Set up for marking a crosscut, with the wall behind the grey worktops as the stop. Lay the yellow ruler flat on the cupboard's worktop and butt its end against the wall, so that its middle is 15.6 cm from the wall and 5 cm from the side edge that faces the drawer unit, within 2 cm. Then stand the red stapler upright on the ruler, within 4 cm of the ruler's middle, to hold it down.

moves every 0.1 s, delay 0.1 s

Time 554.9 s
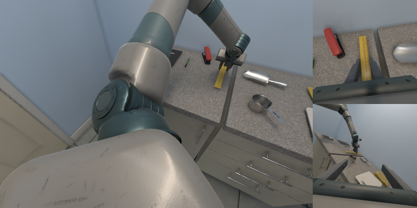C549 R655576260483507598591464519128e607616154 L606621424525580554590501457033e521516378

L509506517
L504502509
hold
hold
hold
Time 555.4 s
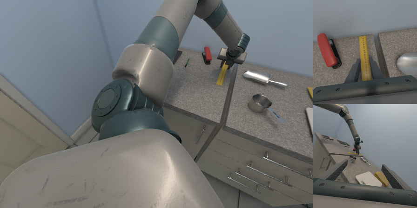C549 R655576260483507598591464519128e607616154 L609623430526580554590500456033e524519378

L500498500
L501499502
L502499503
L502499504
L502498504
L501498504
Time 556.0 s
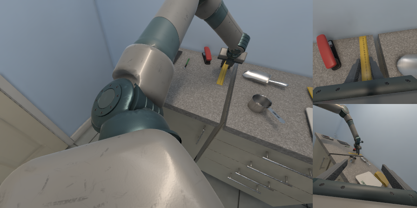C549 R655576260483507598591464519128e607616154 L610623432526580554590500456033e525520378

L501498504
L499498499
hold
hold
hold
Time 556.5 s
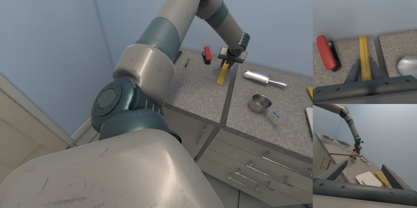C549 R655576260483507598591464519128e607616154 L611623433526580554590500456033e525520378

hold
hold
L499498499500500500517
hold
hold
hold
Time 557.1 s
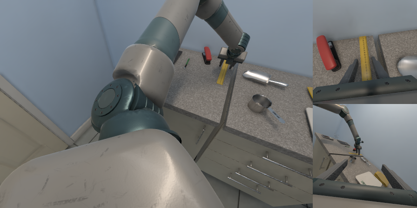C549 R655576260483507598591464519128e607616154 L611623433526580554590500456050e525520378

L499498498500499500516
L499490499
L498478500
L495461502501496500500
L490450505501491499500
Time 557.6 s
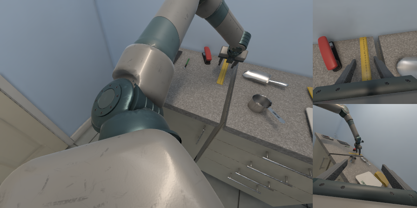C549 R655576260483507598591464519128e607616154 L610619433525580554590500457066e523517378

L481451515502486499500
L469461526501484500500
L459477535501484500500
L454490539502484500500
L457498537502486500500
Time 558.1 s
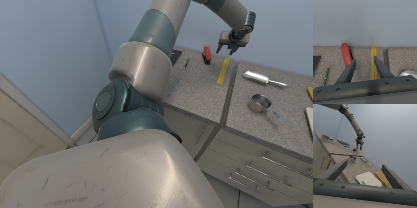C549 R655576260483507598591464519128e607616154 L601603441516579559597500475066e517511378

L462500532502488500500
L472500523501491500500
L480500515501493500500
L489499508
hold
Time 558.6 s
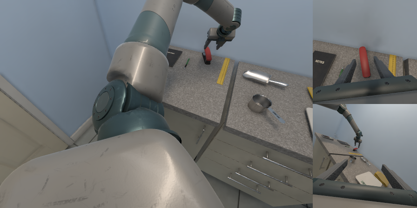C549 R655576260483507598591464519128e607616154 L585603455505578562600500492066e512513380

hold
hold
L500510502
L501523506500499500500
L501533508
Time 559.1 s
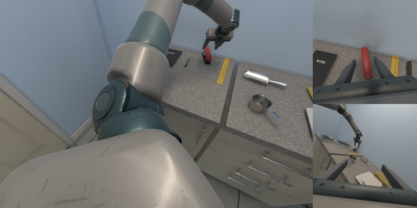C549 R655575260483507598591464519128e607616154 L585607456504578563600500493066e513515381

L502534507
L501526504
L500515502
L499506500
hold
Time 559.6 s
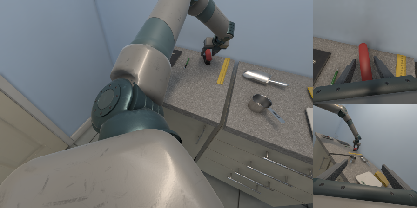C549 R655576260483507598591464519128e607616154 L586618459504578563600500494066e518522381

hold
L499498498500500500460
L499498498500500500460
L499498498501500500470
hold
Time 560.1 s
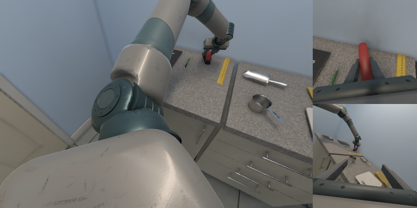C549 R655576260483507598591464519128e607616154 L586618459504578563600500494035e518522381

L499498499
L499494499500500500500
L499489499
L499482499
L499479498
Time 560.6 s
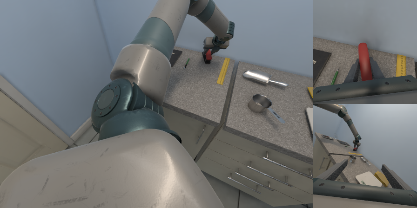C549 R655576260483507598591464519128e607616154 L585616459504578563600500494035e517521381

L499483498
L500489498
hold
hold
hold
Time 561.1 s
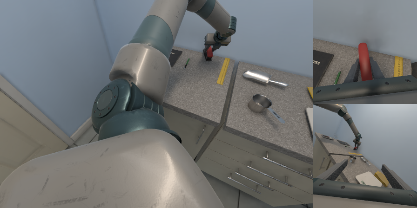C549 R655576260483507598591464519128e607616154 L586612459504578563600500494035e516519381

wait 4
L499497498
hold
hold
L504498488500504500500
L510498478500508500500
L518497464500513500500
L524497455500516500500
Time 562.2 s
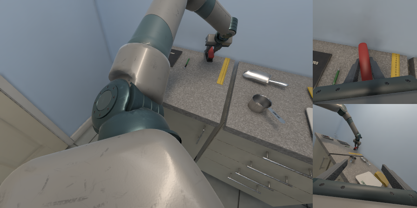C549 R655576260483507598591464519128e607616154 L589612453509578562599500486035e515516380

L528497449500518500500
L529498447500519500500
L528499447500519500500
L527500450499517500500
L522504461499511499500e510501497
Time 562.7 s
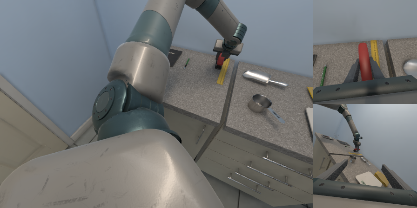C549 R655576260483507598591464519128e607616154 L602612431525578558591501459035e515511378

L517509474
L509513487
L505511495500501500500
L501506500
L500502501
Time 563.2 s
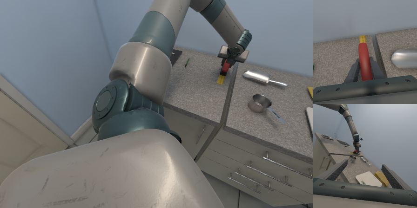C549 R655575260483507598591464519128e607616154 L607617424529578556589500454035e518513378

hold
hold
hold
L499498498501500500521
hold
hold
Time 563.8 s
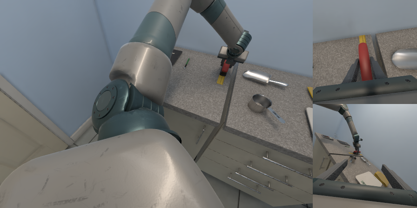C549 R655575260483507598591464519128e607616154 L607617425529578556589500454055e519514378

hold
L498493497500500500534
L496482494
L493468487
L489456480
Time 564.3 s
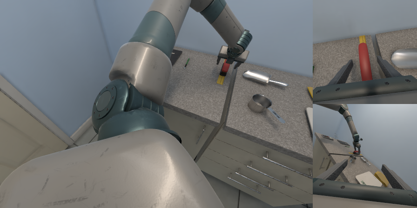C549 R655575260483507598591464519128e607616154 L607615424529578556589500454090e518512378

L486448474
L484446470e476471493
L484453471e478475493
L487462475e484480493
L491475482e491487494
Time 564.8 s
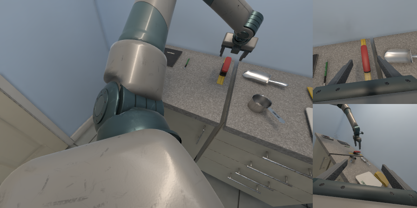C549 R655576260483507598591464519128e607616154 L601593413529577556589500454090e505499375

L495486490
hold
hold
hold
hold
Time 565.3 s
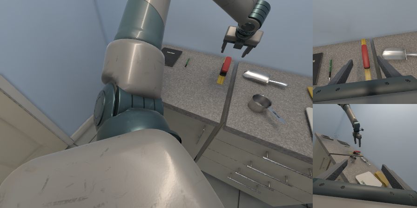C549 R655575260483507598591464519128e607616154 L599588409529578556589500454090e503497374

hold
hold
L500499499
hold
hold
